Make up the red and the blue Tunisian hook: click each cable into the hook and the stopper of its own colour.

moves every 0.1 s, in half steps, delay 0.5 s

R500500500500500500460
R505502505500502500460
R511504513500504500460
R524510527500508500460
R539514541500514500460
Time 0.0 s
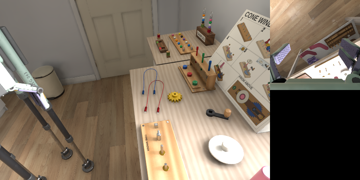C538 R426562312500600500554500584120e342526288

R555520558498522499460e572480492
R570524573498528499460e599488487
R579528583498530499460e624500486
R586530589498532499460e640514488
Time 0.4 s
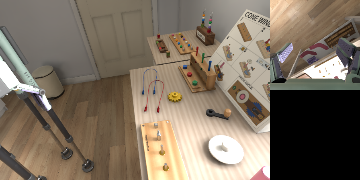C538 R428563315500600500556500583102e345524288

R585530591499532498460e641516500
R587532594499532498463e643514514
R585530591499532498500e639522523
R584530589501532498500e631518535
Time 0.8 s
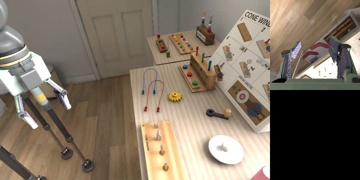C538 R442568329499600498570502571066e365521286

R585532591501534498500e624514548
R589532592499534498500e624522556
R585530591499532498500e613520565
R586530589499532498500
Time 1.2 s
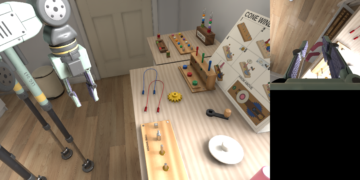C538 R459574348499600497585503553030e394524288

R587530592499534496500
R589532592497534495500
R584534587499532496500
R581538584499530498500
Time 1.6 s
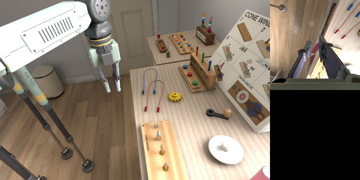C538 R477581367498600496595503532020e420528300

R572544573499528498500
R560550562499524496500
R547552548499520496500
R533550532501514496500
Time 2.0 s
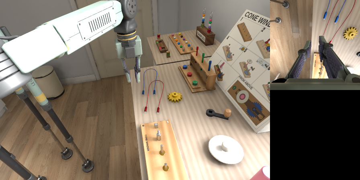C538 R494587386498600495600502509020e438529319

R522540518501510498500
R512528509
R505516503501502498500
hold
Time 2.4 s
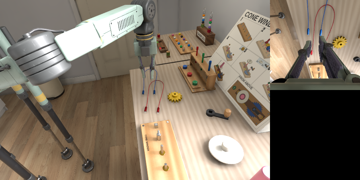C538 R507597399498600494600501491020e449534334

hold
hold
R502502501
R502510499
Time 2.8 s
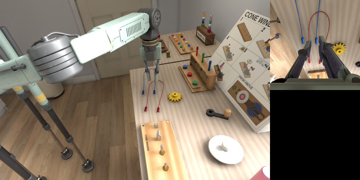C538 R510603402499600494599500486020e451538337

R503522497
R502540494
R504554493
R504556493
R503546497
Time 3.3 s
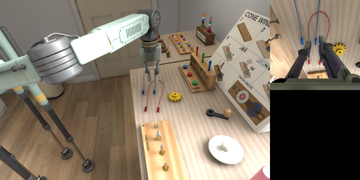C538 R510603402499600494599500486020e451538337

R501530498
R500516500
R500506500
hold
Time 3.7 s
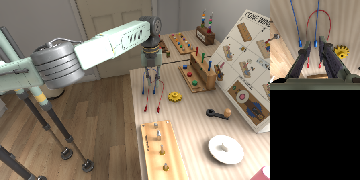C538 R511612401499600494599500486020e452543336

hold
R500506500499498502480
hold
hold
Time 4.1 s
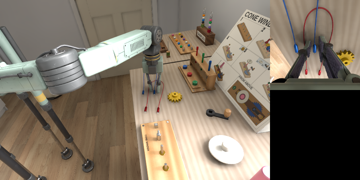C538 R511617400500600494599500486020e452545336

hold
hold
hold
hold
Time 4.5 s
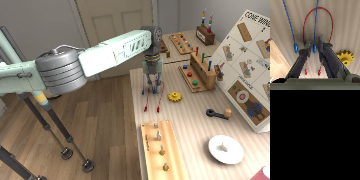C538 R511617400500600494599499487013e452545336

hold
hold
hold
R498496499498502499500
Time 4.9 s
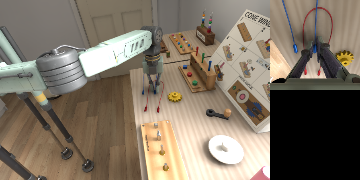C538 R511618400500600494599500487008e452545336

R499486502498504499500
R505470505493512494500
R510456509489524489500
R519446515483540479500
R526442519479554470500
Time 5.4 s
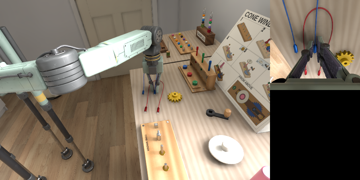C538 R511618400500600494599500487008e452545336

R534444528478564457500
R540454536482568445500
R547464542487568434500e509488573
R550474546493562428500e511506573
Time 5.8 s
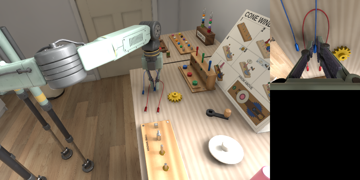C538 R512611402504599488597493475008e453538341

R554486552500556423500e510512577
R557490557506548417500
R560494562514542410500
R562498562522534411500
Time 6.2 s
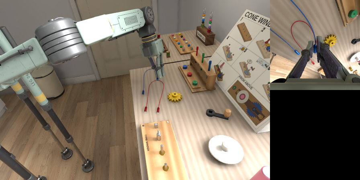C538 R520600408526591468568459439008e454531356

R563500560531526409500
R559502559535518408500
R551508549535508416500
R545516539533502424500
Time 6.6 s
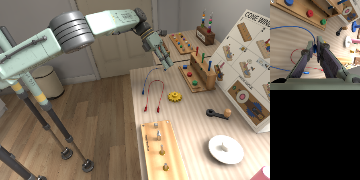C538 R531597419555569453511438422008e455534372

R537522524524498440500e498554539
R527526515518496457500e498546532
R515522506509496473500
R507518498504498486500
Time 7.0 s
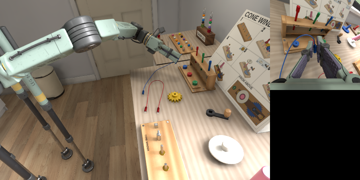C538 R543596431580535452463466414008e456545386

R503510497
hold
hold
hold
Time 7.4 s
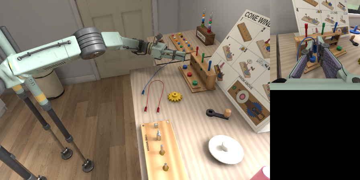C538 R550600436589511456456494410008e456553392

hold
hold
R500504500501500498500
R501510498
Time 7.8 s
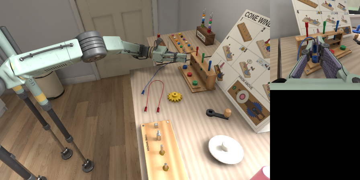C538 R551602435590506457457499410008e456556393

R501516498501500496500
R501516498
R500512500
R501508498
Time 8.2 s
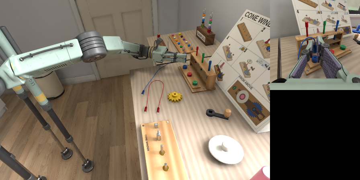C538 R551602435590506457457498410008e456556393

R501508498502500501500
R501512498
R501516498508500500500
R499518496513500497500
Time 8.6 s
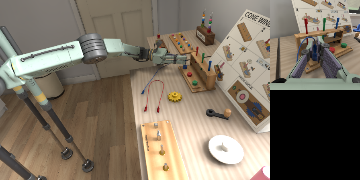C538 R551605435590505457457500410008e456558393

R499522496517500498500
R499524496513500499500
R502524501498498506500
R505522505482498514500
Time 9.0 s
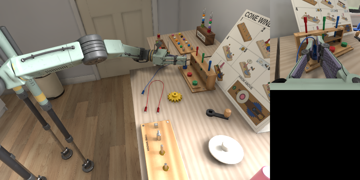C538 R551606435590504457457502410008e456559393

R506522510472500519500
R504522509474500518500
R501522504494500509500
R497522497515498500500
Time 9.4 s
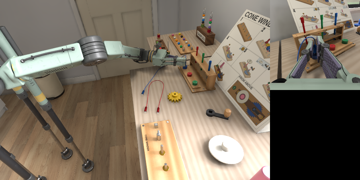C538 R551606434590504457457509410008e456560392

R497522497517498498500
hold
R500522500503500505500
hold
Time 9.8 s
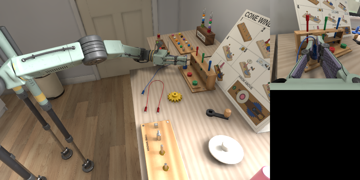C538 R551606435590504456456493410008e455561395

R500522500503500505500
R499522498515500500500
R497522495522498496500
R498522499508498502500
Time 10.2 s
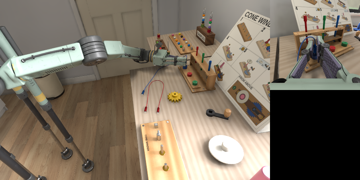C538 R551606435590504457457501410008e456560394

R500522506484500512500
R504522509472500519500
R504522509474500520500
R499516504494500509500
R497516497518498496500
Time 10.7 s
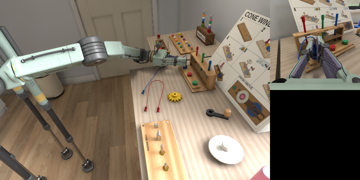C538 R551607434590504458457510410008e456560392

R496516493529498491500e507496481
R496516493529500491500e506500487
R498518499508500502500e502504501
R500518506487500511500e497504510
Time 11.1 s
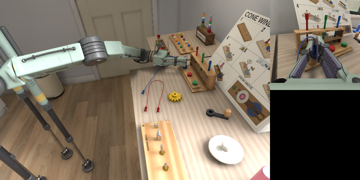C538 R552607435590505456456492410008e455561395

R500518506484500512500
hold
hold
R498508501
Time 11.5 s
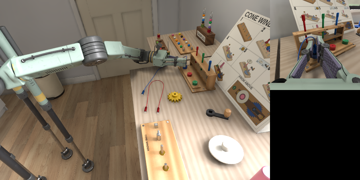C538 R551607434590505457457510410008e456560393

R498500501499500502500
R498494501
R498490501
hold
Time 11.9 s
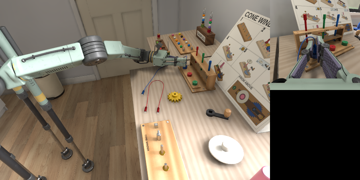C538 R551607435590504457456501410008e455560394

hold
hold
R499506502
R500510500500500500512
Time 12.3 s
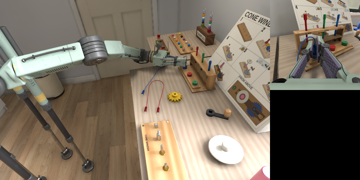C538 R551607435590505457457500410008e455559394

hold
hold
hold
hold
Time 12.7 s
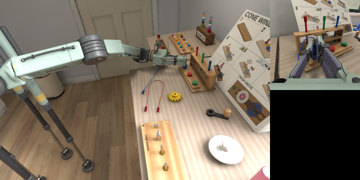C538 R551606435590505456456500410008e455559394

hold
R493500502
R485498502
R474496505501500502500
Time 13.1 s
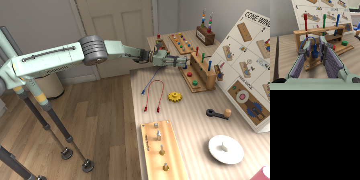C538 R551607435590505457457500410020e455560394

R466494503500500506500
R458490501500502516500
R456482492497506528500
R460472479492508544500
R466468466489506557500
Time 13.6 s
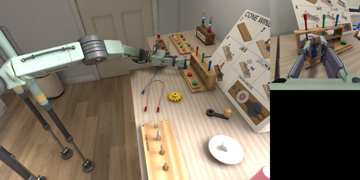C538 R548607435590506457457500410020e456558393

R470468450483502570500
R470472436478496581500
R469482423475484586500
R465490414474472588500
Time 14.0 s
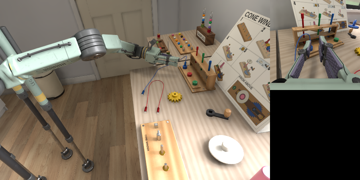C538 R539604434586521454455490411020e456549388

R463500407477460587500
R461506405481450586500
R461510405488444582500e487504387
R462508403495438579500e483516386
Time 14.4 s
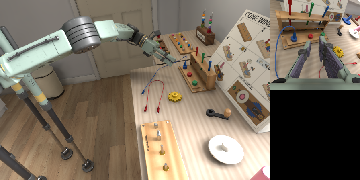C538 R533598422567555451473457414020e456537374

R460508400503432573500e477518386
R461508405511430567500
R464516410518432557500
R467524421521440547500
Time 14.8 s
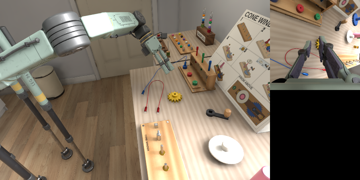C538 R525598403541581459531445422020e453531353

R474530433520450534500
R480530451518462526500
R487524470513476514500
R492518483508488508500
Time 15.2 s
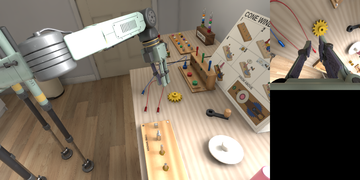C538 R517600384514597478583476449020e448535331

R496510493
hold
hold
hold
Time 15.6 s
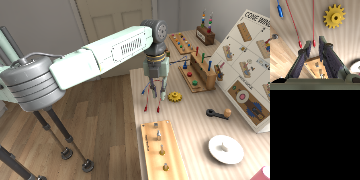C538 R513606373500600493596498473020e444542319

R501514498500498500500
R501528498500496500500
R501542498500496500500
R500546500
R500538500500498500500
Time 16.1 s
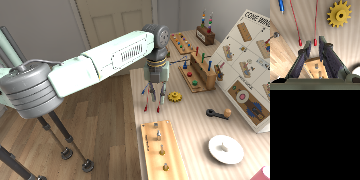C538 R512607372498600494597500475020e443543318

R501522498
R500508500
hold
hold
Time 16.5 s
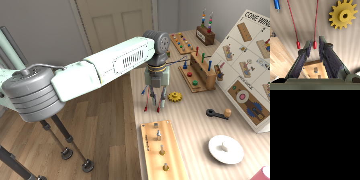C538 R512615372499600494597500477020e444547318

hold
R500504500500500500480
hold
hold
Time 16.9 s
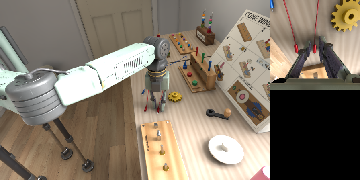C538 R512617372499600494598500478020e444548318

hold
R498502501499500502500
hold
hold
hold
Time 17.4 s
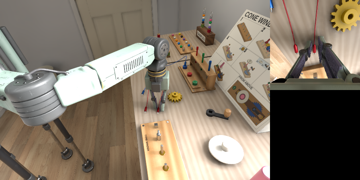C538 R512618372500600494597499478009e444548317

hold
hold
R500494500
R500484500
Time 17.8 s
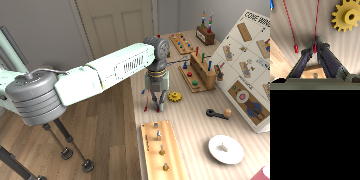C538 R512618372499600494597500478008e444548318

R503468503496508499500
R507454506490516497500
R513440514483528495500
R519430522476540489500
R526430528468554479500
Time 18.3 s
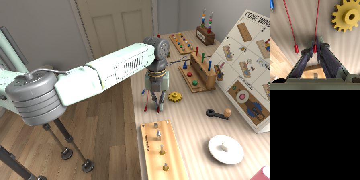C538 R512617372499600494598500478008e444548318

R530432533463564469500
R535444540464564457500
R541454548467560446500
R545468556471554436500
